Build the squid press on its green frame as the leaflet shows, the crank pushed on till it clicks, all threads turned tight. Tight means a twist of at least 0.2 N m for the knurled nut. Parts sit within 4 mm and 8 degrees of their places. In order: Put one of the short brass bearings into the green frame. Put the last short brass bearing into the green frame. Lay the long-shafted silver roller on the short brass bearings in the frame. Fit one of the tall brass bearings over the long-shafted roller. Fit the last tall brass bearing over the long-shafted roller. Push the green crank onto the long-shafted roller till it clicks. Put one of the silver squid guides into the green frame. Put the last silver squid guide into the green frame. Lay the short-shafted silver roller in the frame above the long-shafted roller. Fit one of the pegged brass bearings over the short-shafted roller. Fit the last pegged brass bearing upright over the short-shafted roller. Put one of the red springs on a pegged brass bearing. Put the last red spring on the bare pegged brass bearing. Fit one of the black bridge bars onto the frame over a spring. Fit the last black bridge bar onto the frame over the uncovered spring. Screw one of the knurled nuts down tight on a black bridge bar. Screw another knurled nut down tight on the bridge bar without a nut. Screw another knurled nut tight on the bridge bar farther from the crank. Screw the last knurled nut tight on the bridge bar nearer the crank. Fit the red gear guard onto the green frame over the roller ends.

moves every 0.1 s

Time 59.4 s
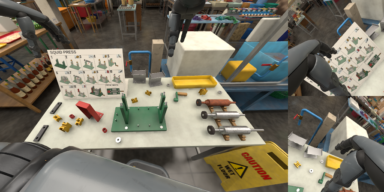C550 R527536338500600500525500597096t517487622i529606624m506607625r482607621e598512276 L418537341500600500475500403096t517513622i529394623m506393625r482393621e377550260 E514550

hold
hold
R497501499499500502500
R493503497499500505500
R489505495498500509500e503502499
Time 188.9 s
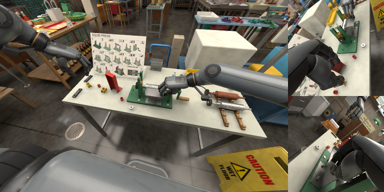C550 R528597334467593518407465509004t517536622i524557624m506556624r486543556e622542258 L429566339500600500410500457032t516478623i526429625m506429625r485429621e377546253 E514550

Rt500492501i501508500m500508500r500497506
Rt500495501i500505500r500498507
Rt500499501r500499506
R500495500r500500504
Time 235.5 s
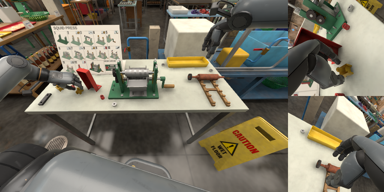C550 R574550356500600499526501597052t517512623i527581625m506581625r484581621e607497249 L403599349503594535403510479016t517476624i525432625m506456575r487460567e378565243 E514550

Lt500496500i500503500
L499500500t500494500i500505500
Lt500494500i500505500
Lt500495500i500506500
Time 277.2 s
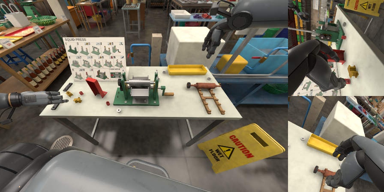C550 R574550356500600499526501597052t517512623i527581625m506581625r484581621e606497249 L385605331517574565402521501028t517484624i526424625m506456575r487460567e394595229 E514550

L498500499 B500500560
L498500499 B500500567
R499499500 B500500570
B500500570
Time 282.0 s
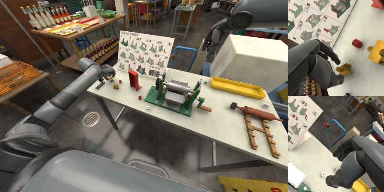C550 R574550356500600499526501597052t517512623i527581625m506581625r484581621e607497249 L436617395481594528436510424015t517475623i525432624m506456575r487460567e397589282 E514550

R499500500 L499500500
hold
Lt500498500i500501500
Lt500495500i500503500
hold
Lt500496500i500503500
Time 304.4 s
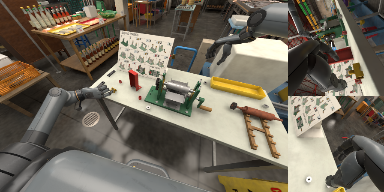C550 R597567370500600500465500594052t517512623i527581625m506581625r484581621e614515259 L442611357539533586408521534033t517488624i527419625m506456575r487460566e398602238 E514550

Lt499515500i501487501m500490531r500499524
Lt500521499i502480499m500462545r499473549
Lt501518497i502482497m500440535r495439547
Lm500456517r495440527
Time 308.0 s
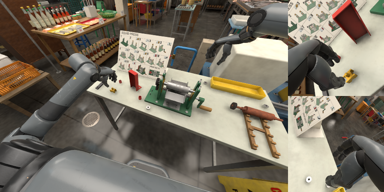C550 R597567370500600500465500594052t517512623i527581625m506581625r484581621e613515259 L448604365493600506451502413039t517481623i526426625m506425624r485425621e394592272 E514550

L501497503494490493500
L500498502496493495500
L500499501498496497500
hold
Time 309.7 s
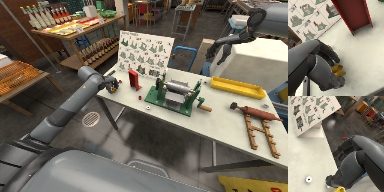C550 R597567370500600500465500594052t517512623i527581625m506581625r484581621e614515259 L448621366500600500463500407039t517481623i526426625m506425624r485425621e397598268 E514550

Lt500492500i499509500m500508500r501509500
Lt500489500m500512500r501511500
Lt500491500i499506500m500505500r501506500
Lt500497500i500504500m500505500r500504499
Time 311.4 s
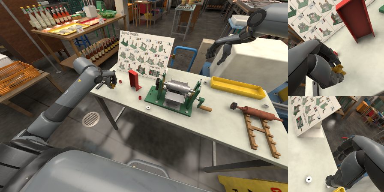C550 R597567370500600500465500594052t517512623i527581625m506581625r484581621e614515259 L449610366500600500462500407019t517472623i525436625m506436625r486439621e396594273 E514550

L526460493500511501500t500495499i500503499m500502499r500500501
L536468490499515500500t500496499i500502499m500501499r500501500
L544474488499517500500t500497499
L547477488500518500500i500502500m500501500r500502499
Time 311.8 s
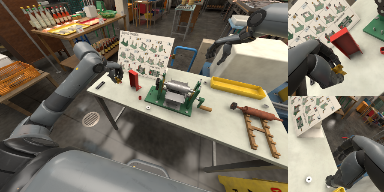C550 R597567370500600500465500594052t517512623i527581625m506581625r484581621e614515259 L464593362499600499444499417021t517473624i525436624m506436624r486438621e399589284 E514550

L547477488500518499500t501493499i500503500m500502500e518495529
L548477487500518499500t501488497i500506498m500503499
L548477487500518499500t501487497i500507498
L547478487500518500500t500491498i500505499
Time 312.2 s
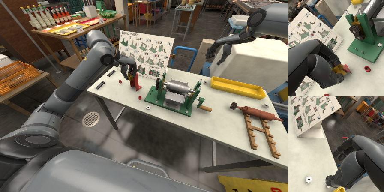C550 R597567370500600500465500594052t517512623i527581625m506581625r484581621e614515259 L485583356499600500424499435019t517472623i525436625m506436625r486439621e407586297 E514550

L546478488500518500500t500492498m500502499
L547477488500518499500t500493498
L547477487499518499500t500494499i500504499
L547478487500518499500t500495499i500503499m500501500r500501500
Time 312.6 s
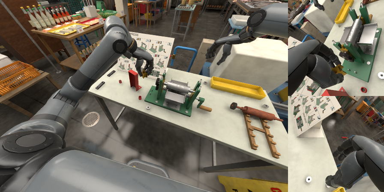C550 R597567370500600500465500594052t517512623i527581625m506581625r484581621e613515259 L505574351499600499409499458020t517473623i525436625m506436624r486439621e420580310 E514550

L547477487500518499500t501496499
L548477487500518499500i500502499
L547477488500517500500
L547478488500517500500t500494498
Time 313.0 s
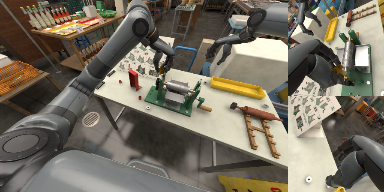C550 R597567370500600500465500594052t517512623i527581625m506581625r484581621e613515259 L526564346499600499401499483021t517473623i525436625m506436625r486439621e437572320 E514550

L547477487500518499500t500491498i500505499m500502499r500502499
L547477487500518499500t500489497i500506498m500503498
L547477487500518499500t501486497i499508498m500504499
L547478487500517499500m500504499
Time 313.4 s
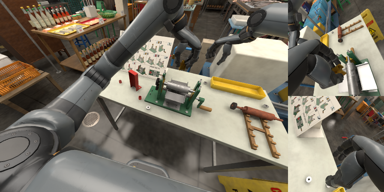C550 R597567370500600500465500594052t517512623i527581625m506581625r484581621e614515259 L544556341499600499400499507019t517472623i525436625m506436624r486439621e457561324 E514550

L547478488500517499500t501485496i499508498
L544483489500518499500t501487497
L538492490500517499500t501491498i500506499m500503499
L527513492500511499500t501493498i500505499
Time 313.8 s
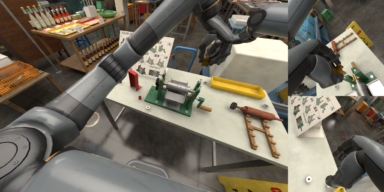C550 R597568370500600500465500594052t517512623i527581625m506581625r484581621e613515259 L565548335499600499407500536019t517472623i525436625m506436625r486439621e475550322 E514550

L517534495501505499500t500495499i500503499m500502499r500501500
L507546498t500496499m500501499
L501545500t500497499i500502499
L499536500
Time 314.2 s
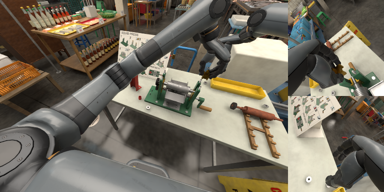C550 R597568370500600500465500594052t517512623i527581625m506581625r484581621e614515259 L570565334500600500409500540021t517473623i525436625m506436624r486439621e476559320 E514550

L499523499t500493498i500503499
L499511499t501488498i500505499m500503500r500502499
Lt501484496i499508498m500504499
Lt501483495i499509497m500505498r500503499
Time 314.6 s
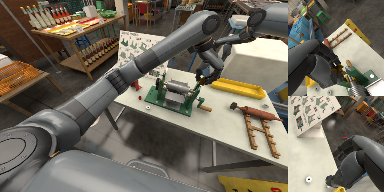C550 R597567370500600500465500594052t517512623i527581625m506581625r484581621e613515259 L570572334500600500409500540019t517472623i525436625m506436625r486439621e474563320 E514550

Lt501487496i499508497r500502499
L500500500t501492498i500506499m500503499r500501500
L500502499501500498500t501493498i500504499
L499506498502500497500i500505499
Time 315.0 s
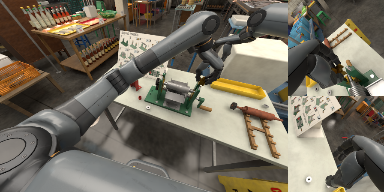C550 R597568370500600500465500594052t517512623i527581625m506581625r484581621e613515259 L570572334500600500408500540019t517472623i525436625m506436625r486439621e474564320 E514550

L498508498502500498500
L499509499i500504499
L500508500
L500506500
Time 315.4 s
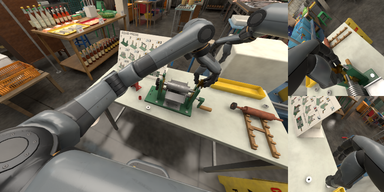C550 R597567370500600500465500594052t517512623i527581625m506581625r484581621e614515259 L570576334503600502409502540020t517472623i525436625m506436625r486439621e472567320 E514550

L500503500
Lt501491498i500505499r500502499
hold
hold
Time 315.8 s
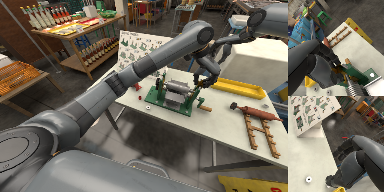C550 R597567370500600500465500594052t517512623i527581625m506581625r484581621e613515259 L570577334503600502409502540020t517472623i525436625m506436625r486440621e472568320 E514550

L500507499t500492499r500501500
L500515499t500493499
L499520500i500504499
L499519500t501495498i500503499m500502499
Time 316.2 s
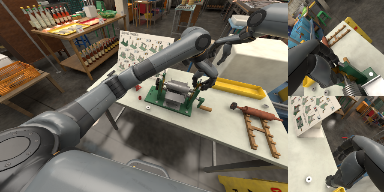C550 R597568370500600500465500594052t517512623i527581625m506581625r484581621e613515259 L570581334503600502409502540020t516472624i525436625m506436625r486440621e471571319 E514550

L500516500t501496499i500502499m500501499
L500511499t500497499
Lt500495499
L499501500t501491498i500505499m500502499
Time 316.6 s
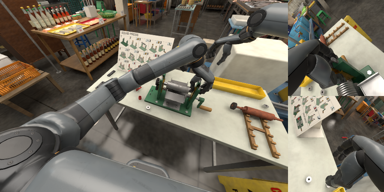C550 R597568370500600500465500594052t517512623i527581625m506581625r484581621e613515259 L570588334503600502409502540021t517473623i525436625m506436624r486440621e470573318 E514550

Lt501486496i500507498m500504499
Lt501485496i500508498
Lr500502499
Rt500497501i500504501m500501500r500499500 Lm500505499
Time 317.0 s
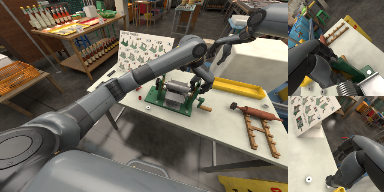C550 R597567370500600500465500594052t517512623i527581625m506581625r484581621e613515259 L569588334503600502409501540019t516472623i525436625m506436625r486440621e470573318 E514550

Rt500490501i501512501m500508501r501487496
Rt500482500i502518500m500517501r502470481 Lr500501500
Rt500480498i502517499m500522500r503462458
Rt500485498i501512498m500517499r501475454
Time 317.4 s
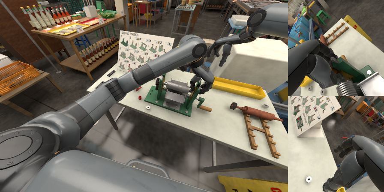C550 R597567370500600500465500594087t516495624i528600625m506597626r487549599e613515259 L569588334503600502409502540019t516472623i525436625m506436625r486439621e470573318 E514550

Ri501506498
hold
Rr500500496
hold
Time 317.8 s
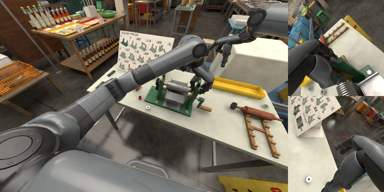C550 R597567370500600500465500594096t516488622i529606623m506606625r487540567e613515259 L569588334503600502409502540019t516472623i525436625m506436625r486439621e470574318 E514550

Lt501489497i500507498m500504498
Lt501491498i500506499m500503499
Lt501495499i500503499m500502499
Lt500499500i500501500m500501500r500501500
Lt500501500i500499500m500499500r500499500
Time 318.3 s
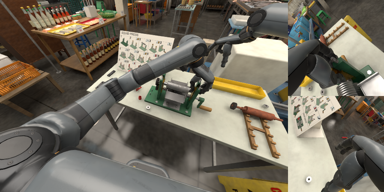C550 R597567370500600500465500594096t516488622i529606623m506606625r487540567e613515259 L569588334503600502409502540021t517473623i525436625m506436625r486440621e470573318 E514550

Lt500501500i500498500m500498500r500498500
Lt500502500i500498500m500497500r500497500
Lt500502500i500497500m500497500r500496500
Lt500504500m500497500r500496500
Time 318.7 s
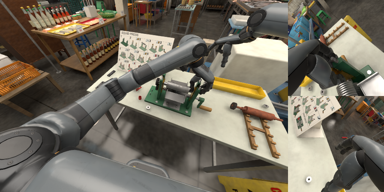C550 R597567370500600500465500594096t516488622i529606623m506606625r487540567e613515259 L569588334503600502409501540025t517474623i525433625m506432625r486436621e470573318 E514550

Lr500498500
Lt500503500
hold
L500496500t500502500
L500487500
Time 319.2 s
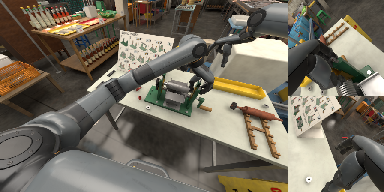C550 R597567370500600500465500594096t516488622i529606623m506606625r487540567e613515259 L569588334502600502409501540029t517477623i525432625m506431625r486434621e470573319 E514550

L501475499t500500499i500498500m500499500r500498500
L501462499t500498500r500496500
L496457502500498500500
L486462507500495500500
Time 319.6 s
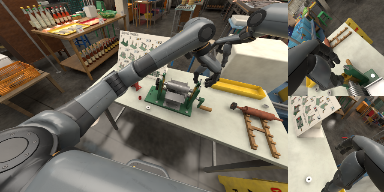C550 R597567370500600500465500594096t516488622i529606623m506606625r487540567e613515259 L569573334503600502408502539030t517477623i526430625m506430625r485431621e472566320 E514550

L474474513500491500500
L462488520499486501500
L455498524499483501500
L453500524500483500500
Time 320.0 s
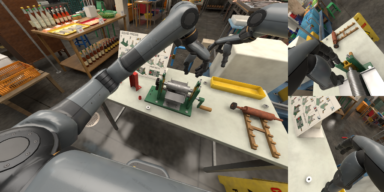C550 R597567370500600500465500594096t516488622i529606623m506606625r487540567e613515259 L554566342502600502402501521029t517476623i526430625m506430625r485431621e461567323 E514550

L453501524500483501500
L453501524499483501500
L453500525499483501500
L454500524499483501500
